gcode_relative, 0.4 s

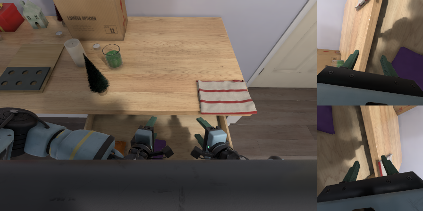R 398 -153 790, 82 25 -52, 54 0 84, 64. L 401 19 792, 82 -25 -51, -53 -1 -85, 64. Base. Head 0 58. Camera 164 1 1335, 53 0 -85, 0 -100 0

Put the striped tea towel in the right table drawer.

M100 (base) -0.8 -58.3 0.1
